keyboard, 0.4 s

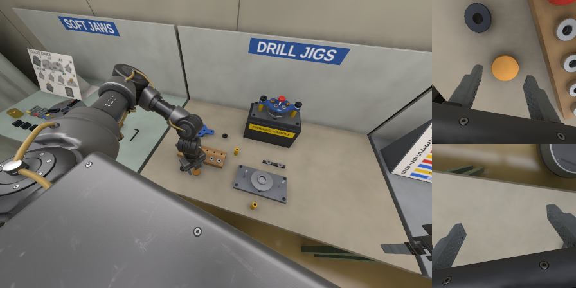R 533 490 4, 0 100 0, -100 0 -7, 110. L -104 663 327, 0 100 0, 80 0 60, 56. Base. Head 27 54. Camera 710, 0 81 59, 100 0 0

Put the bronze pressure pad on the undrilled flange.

L> f22 w1
